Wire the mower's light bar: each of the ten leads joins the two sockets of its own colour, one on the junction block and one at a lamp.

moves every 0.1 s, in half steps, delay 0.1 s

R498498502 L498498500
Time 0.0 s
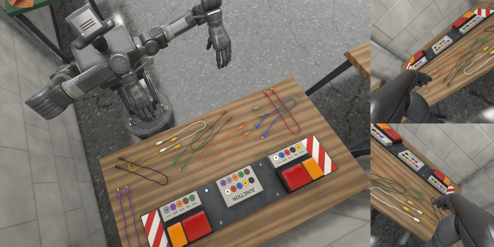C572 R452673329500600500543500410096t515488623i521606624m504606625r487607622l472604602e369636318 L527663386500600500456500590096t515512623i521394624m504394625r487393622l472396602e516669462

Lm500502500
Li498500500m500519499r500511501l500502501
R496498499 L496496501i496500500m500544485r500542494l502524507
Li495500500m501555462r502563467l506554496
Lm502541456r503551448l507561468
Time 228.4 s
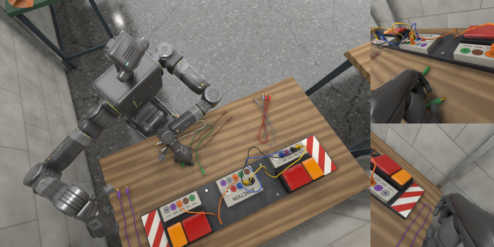C572 R423687216500600500545500411015t517526607i517568608m506543574r490540566l478539559e346678255 L488736272489592462404500529015t517474607i517432608m506456574r490460566l479461559e525696352

L500498502
hold
L499506504
L497520506500498500500
L497530506500496500500
L497528504
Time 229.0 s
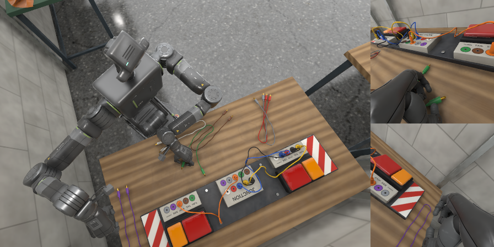C572 R423687216500600500545500411015t517526607i517568608m506543574r490540566l478539559e346678255 L488738272489592463404500529015t517474607i517432608m506456574r490460566l479461559e525698352

L500522502
L500514502
L500508502
hold
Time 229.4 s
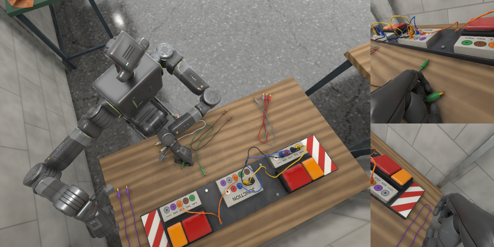C572 R423687216500600500545500411015t517526607i517568608m506543574r490540566l478539559e346678255 L487743272490592462404500527015t517474606i517432608m506456574r490460566l479461559e524701353

hold
hold
Lt500495500i501505500
hold
Li501505500
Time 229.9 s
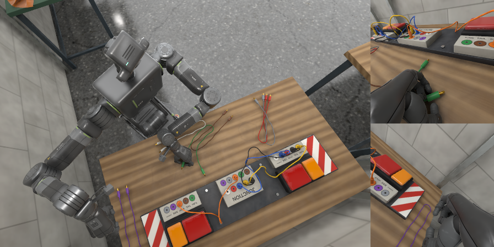C572 R423687216500600500545500411015t517526607i517568608m506543574r490540566l478539559e346678255 L487743272489592462404500528010t518471606i518436608m506456574r490460566l479461559e524701352

L501502504500500500500i500505500
Li500505500
Lt499498500i500505500
Lt499497500i500505500
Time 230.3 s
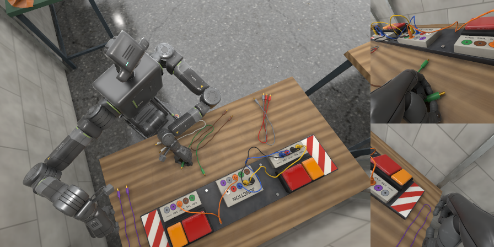C572 R423687216500600500545500411015t517526607i517568608m506543574r490540566l478539559e346678255 L487743272489592462404500528005t518469606i518440608m506456574r490460566l479461559e524701353

Lt499496500i500505500
Lt500496498i501504498r500500499
Lt501485492i503514491m500500497r500500497l500500498
L500502502t503475484i505522482
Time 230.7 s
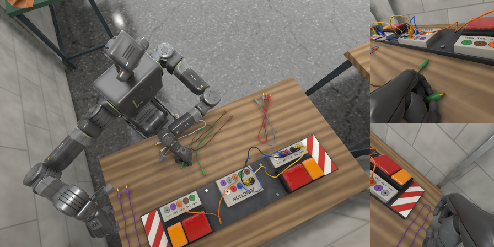C572 R423687216500600500545500411015t517526607i517568608m506543574r490540566l478539559e346678255 L487743272489592462404500528001t518466605i519443607m506456574r490460565l479461559e524701353

Lt504474483i506524481m500500497r500500497l501500497
Lt504473482i506525481m500500497r500500497
Lm500500497r500500497l501500498
Lm500500497r500500497l500500498
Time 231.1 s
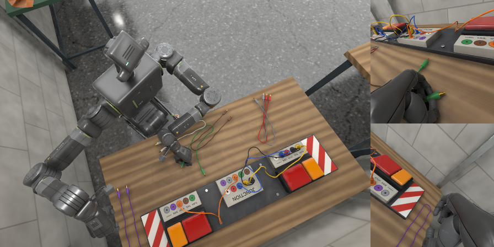C572 R423687216500600500545500411015t517526607i517568608m506543574r490540566l478539559e346678255 L487743272489592462404500528000t518465605i519443607m507456570r490460562l479461556e524701353

Lm500500497r500500497l500500498
hold
Lm500500497r500499497l500499498
L502494502
L502486502m500500497l500499498
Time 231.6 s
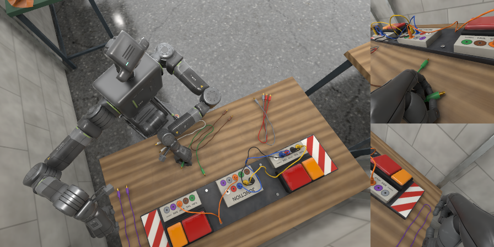C572 R423687216500600500545500411015t517526607i517568608m506543574r490540566l478539559e346678255 L487743272489592462404500528000t518465605i519443607m507456565r490460558l479460553e524701353

L502468502t504476483i506524481m500499498r500499498e503480496
L499452504t503479487i505521485m500499498l500499498e503472494
L499438504t502483490i504518489m500499497r500499498l500499498e501466492
L498426502502502500500t501487493i503514492r499499498e499460492
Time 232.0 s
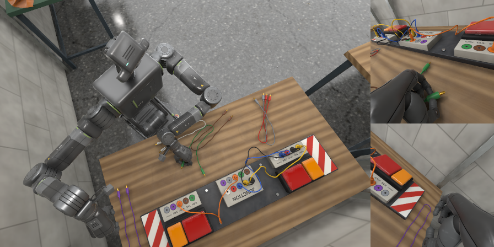C572 R423687216500600500545500411015t517526607i517568608m506543574r490540566l478539559e346678255 L487738272489592462404500528001t518465605i519443607m507455563r490459556l478459551e525698352

L498412500507512495500t501488494m500499499l500499499e499444490
L498400500514522488500m500500501r499498500l500499500e497424490
L498394500518530482500e495396491
L498388500518530482500e490386497
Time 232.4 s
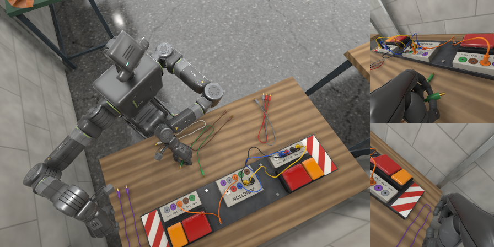C572 R423687216500600500545500411015t517526607i517568608m506543574r490540566l478539559e346678255 L487721272490594468406502535001t518466606i519443608m507454561r490458555l478458550e525687351

L498384502519530480500e483378504
L498380502517530480500e475390505
L496380501515530480500e471408504
L496384501515528480500e466410510
